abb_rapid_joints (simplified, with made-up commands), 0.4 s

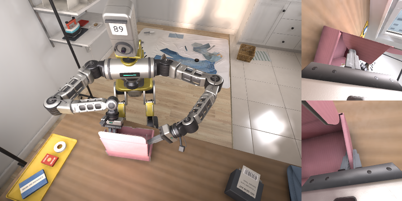R joints 85 34 -90 128 -122 98 102, 403 -106 37, 46 -10 -88, -19 -98 2, 9. L joints 97 56 -101 97 -32 45 22, 488 106 133, 13 -87 -47, 6 -47 88, 0. Torso joints 246. Base. Camera 834 91 850, -65 3 -76, 5 100 0
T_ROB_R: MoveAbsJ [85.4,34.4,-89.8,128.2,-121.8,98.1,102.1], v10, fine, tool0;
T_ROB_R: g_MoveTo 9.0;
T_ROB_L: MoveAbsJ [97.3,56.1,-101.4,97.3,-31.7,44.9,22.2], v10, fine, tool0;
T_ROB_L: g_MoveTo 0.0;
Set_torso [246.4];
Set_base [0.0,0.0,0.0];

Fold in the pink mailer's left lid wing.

T_ROB_R: MoveAbsJ [84.9,33.7,-91.0,127.4,-122.3,98.7,102.2], v20, fine, tool0;
T_ROB_R: g_MoveTo 0.0;
T_ROB_L: MoveAbsJ [103.1,49.1,-107.1,99.8,-38.6,28.6,38.8], v150, fine, tool0;
Set_base [-0.1,0.0,0.0];
